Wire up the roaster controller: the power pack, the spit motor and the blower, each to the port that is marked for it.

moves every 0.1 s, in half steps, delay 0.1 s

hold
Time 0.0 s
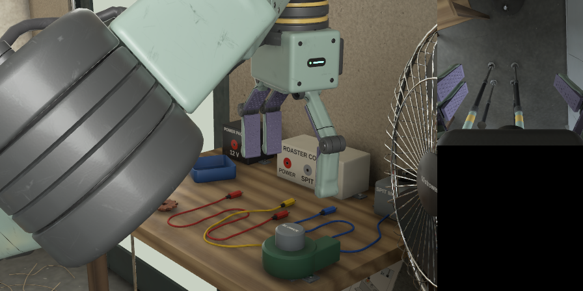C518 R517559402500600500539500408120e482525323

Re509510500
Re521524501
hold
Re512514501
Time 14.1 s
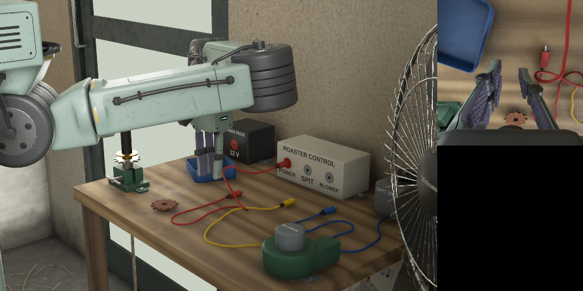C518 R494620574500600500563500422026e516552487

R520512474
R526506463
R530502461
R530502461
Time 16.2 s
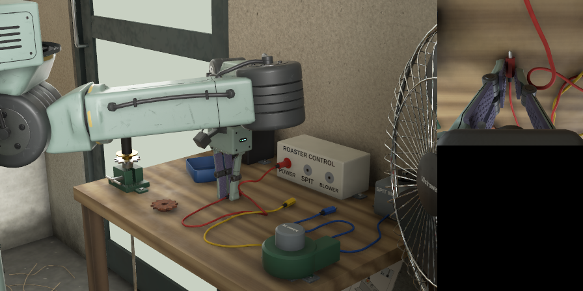C518 R504628563500600500562500422012e517556474

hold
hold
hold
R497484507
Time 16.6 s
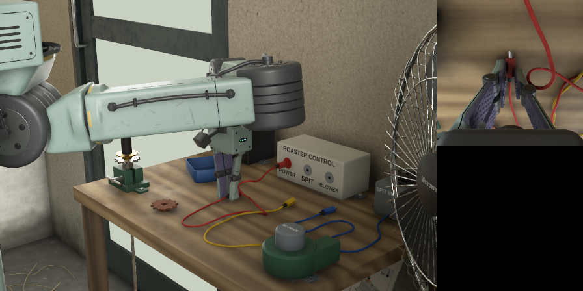C518 R504628563500600500562500422011e517556474

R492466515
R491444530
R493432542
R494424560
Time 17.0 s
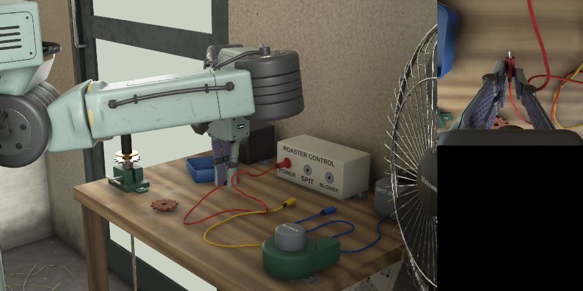C518 R502618569500600500562500422013e517551479

R496424576
R495432592
R494450600
R489474607
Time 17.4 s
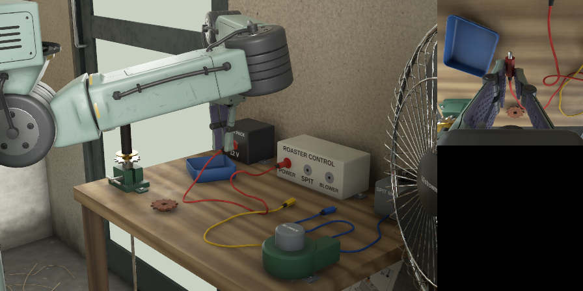C518 R501605583500600500562500422012e514546491

R485498610
R485528606
R486548598
R492560574
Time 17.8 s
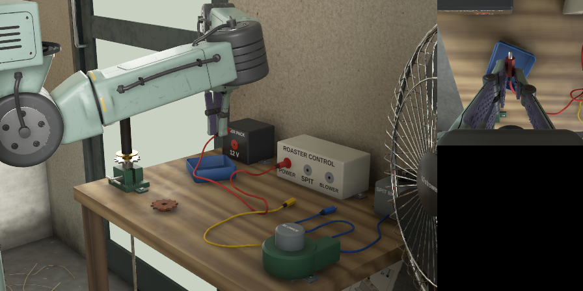C518 R498608607499600499562500422011e504549517

R497558553502498498500
R502550534
R504538522
R504520512
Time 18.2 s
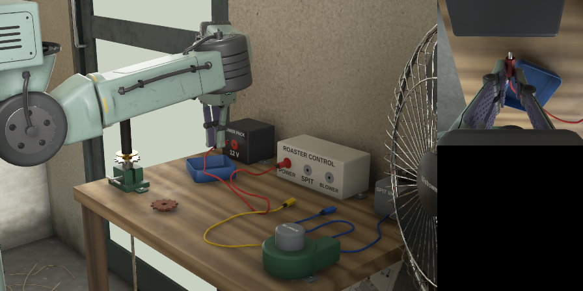C518 R497617616500600499563499422011e500554526

R503508504
hold
hold
R505502503495498509500
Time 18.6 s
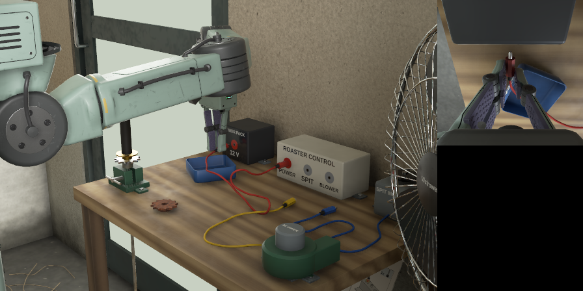C518 R498618616500600500563500422011e500555526

R508504509488498516500
R512502512488498516500
R510500511491500510500
R511498508
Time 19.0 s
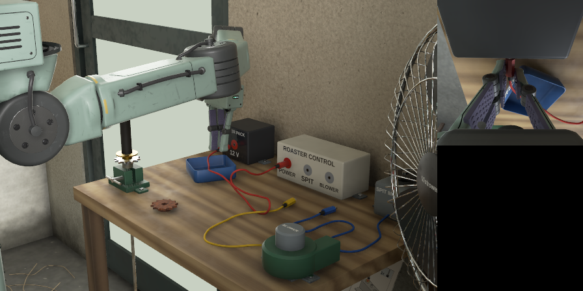C518 R500619618491599493564501423011e495558533

R510500509
R511500506502500498500
R509500507503500495500
R509498505505500493500
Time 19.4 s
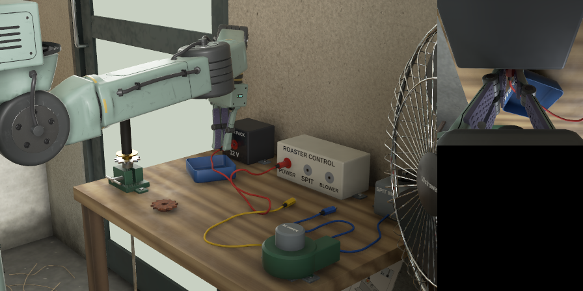C518 R501619619491599493564500423011e493558534

R509496507507500493500
R511496508507500493500
R514494510507500491500
R516496512507500491500
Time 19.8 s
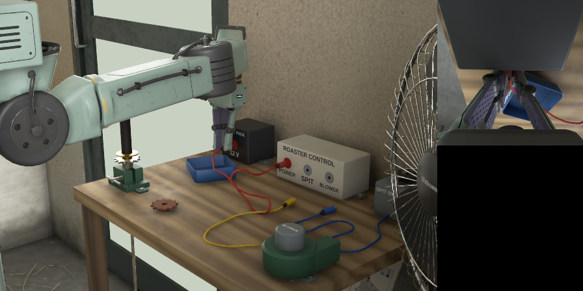C518 R501619620494600495564500423011e494557533

R518496513
R518496513
hold
hold
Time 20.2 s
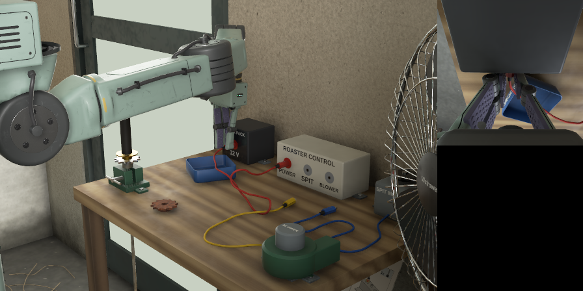C518 R502619621495600496564500423011e494557534

R509498505
R504498501
R502498500
R500498498
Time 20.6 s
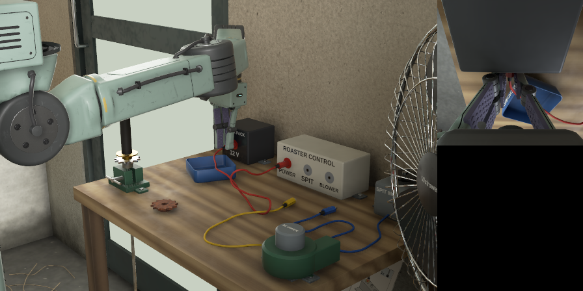C518 R502619620496600497564500423011e495557533

R500498498
hold
R500498498
hold
R500498498500502500514
hold
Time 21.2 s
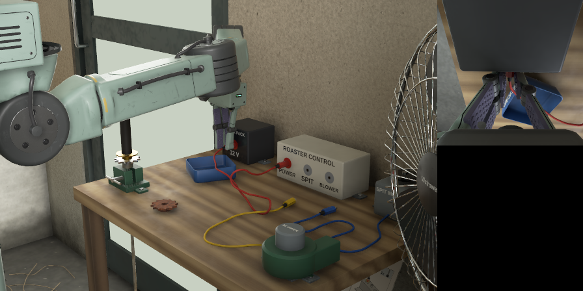C518 R502619620497600498564500423011e496557532

hold
hold
hold
hold
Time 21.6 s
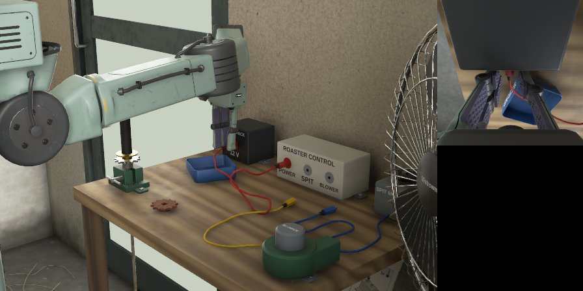C518 R502618620497600498564500423026e496556531

R498496498
R497480494
R496460488
R504448465
R518450438
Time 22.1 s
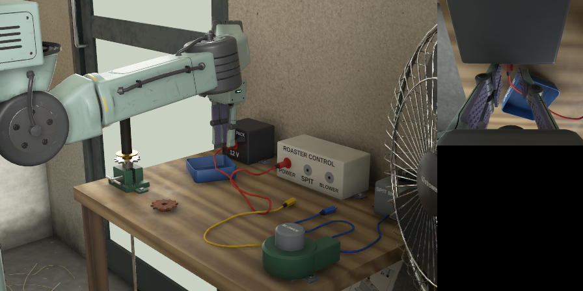C518 R502615619497600498564500423026e497554530

R535464417500502500500
R546478407502502500500
R551492404500502500500
R556498406500502500500
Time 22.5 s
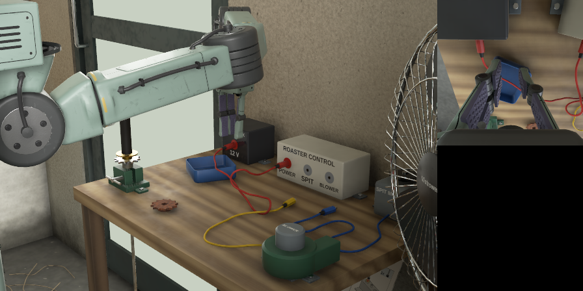C518 R509607602498600499563501422026e508549510

R558500405
R558502405500502500500
R558504407498504500500
R560508407
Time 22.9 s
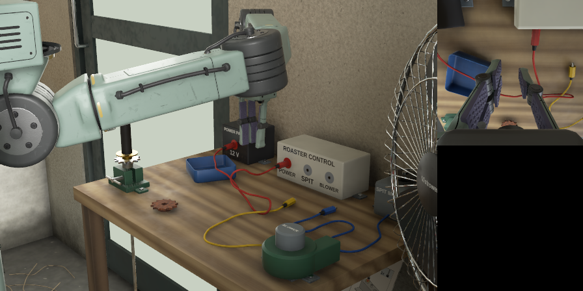C518 R521607583499600500562501421026e515548491

R558510409500502500500
R558512409
R558512409500502498500
R558514411500504498500
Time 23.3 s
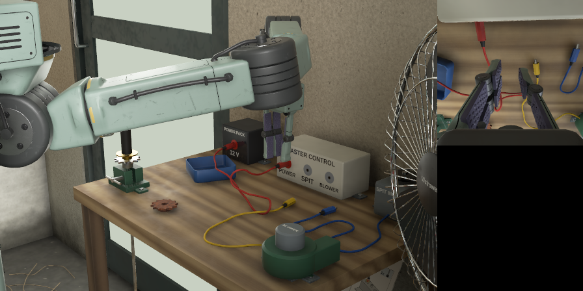C518 R533609564499600500561501420026e517549473

R558520411
R557522418
R549526429500502500500
R538526445
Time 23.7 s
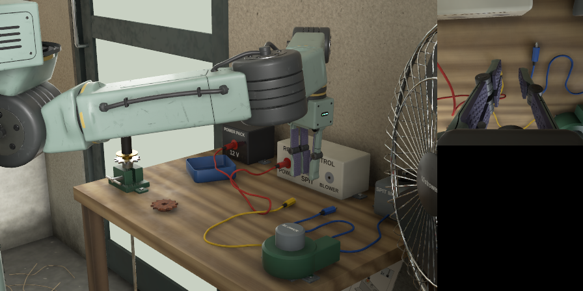C518 R543612549499600500559501419026e516551462

R526528461
R515524479
R507516491
R502506498
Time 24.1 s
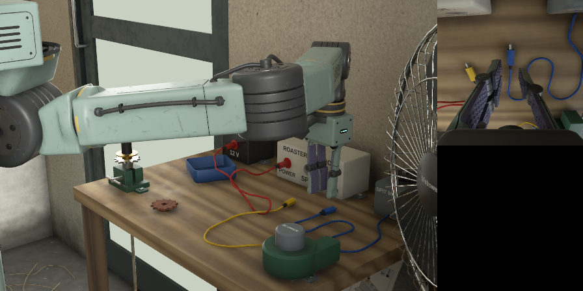C518 R550618540499600501559501419026e516554456

hold
hold
R498516502
R498534502
R498540502500502500500
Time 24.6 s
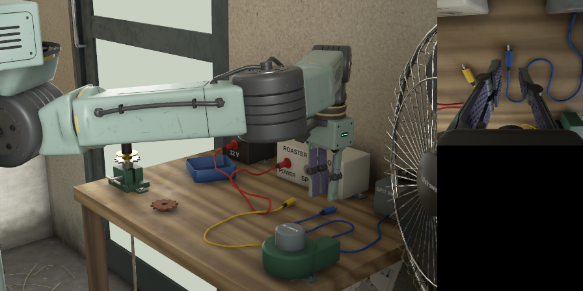C518 R550619540500600500558500419026e516554456

R498534502
R498526500
R500518500500500498500
hold
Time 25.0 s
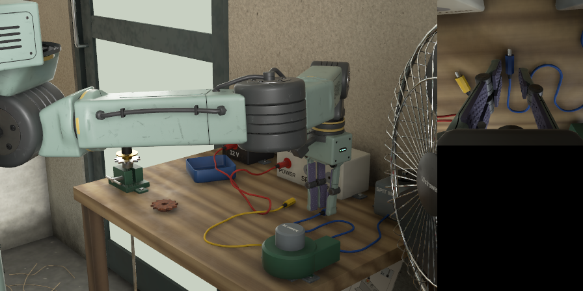C518 R549626540500600500558500418026e516558456

R500504500
hold
R500500500500500500475
hold
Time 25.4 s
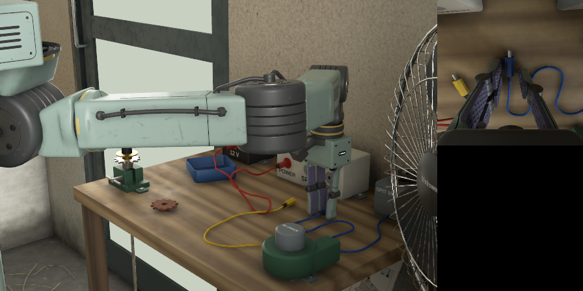C518 R549628540500600500558500418025e516558456

hold
hold
hold
hold
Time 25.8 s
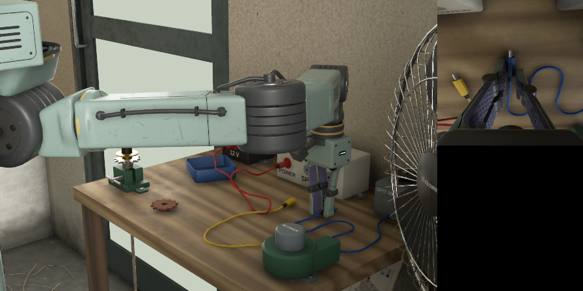C518 R549627540500600500558500418012e516558456

hold
hold
hold
hold
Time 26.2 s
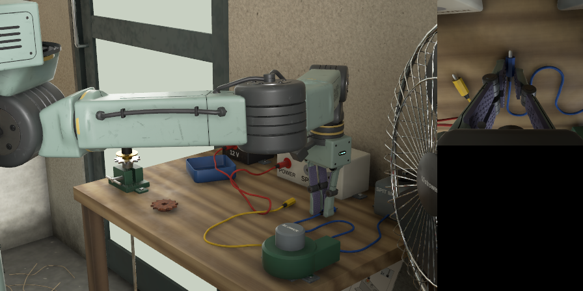C518 R549627540500600500558500418011e516558456

R496484499
R491468497
R482448501500498500500
R473438508
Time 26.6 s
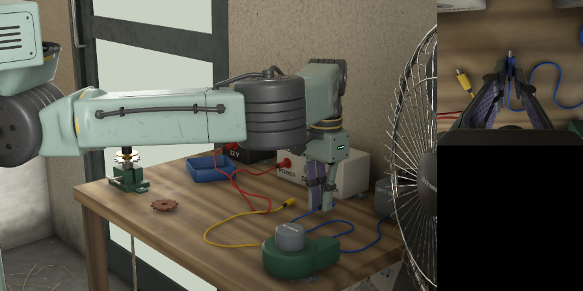C518 R548622540501600500558500419011e516555455

R455436524498496502500
R443442538
R438462557500496500500
R445484572500496500500
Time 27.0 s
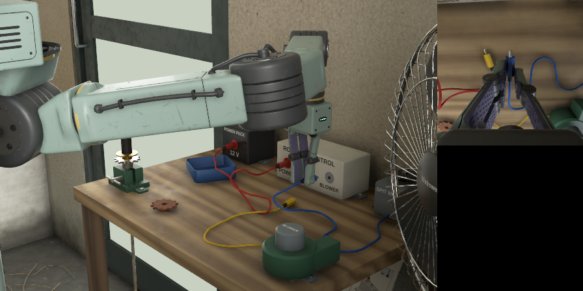C518 R537610547500600500560500420011e516549459

R461510583500496500500
R483526584500496500500
R503536570
R519536554502498500500
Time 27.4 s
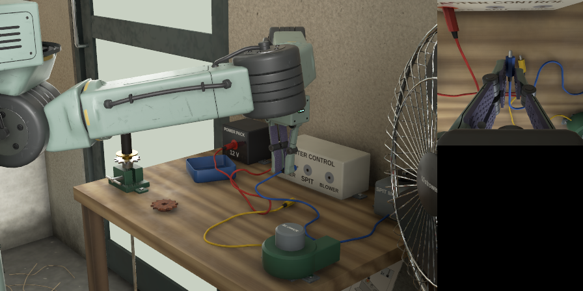C518 R532614563500600499562499422011e517551474

R524528535502498500500
R522520521
R512510510
hold
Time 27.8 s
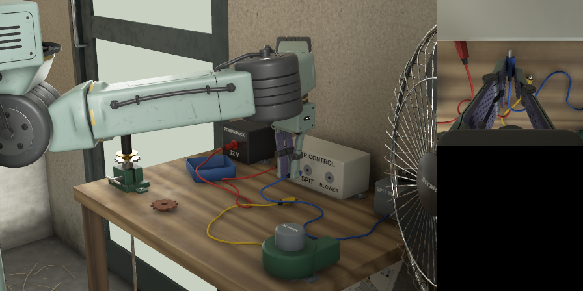C518 R536619568500600500563500422011e517554480

hold
hold
hold
R507498507500498500500
R514498512500496500500
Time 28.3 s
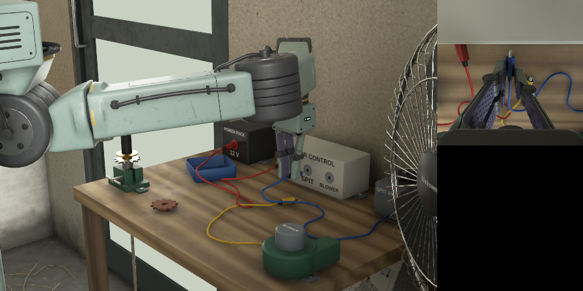C518 R537619569500600500563500422011e517554481

R514500514
R514500512
R514500512
R514500512
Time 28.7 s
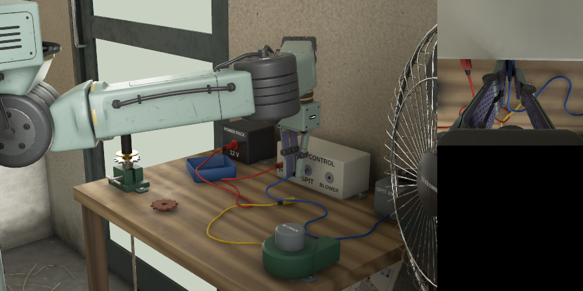C518 R539618571500600500564500423011e517555483

R514500512
R516500512
R516500512
R514500510
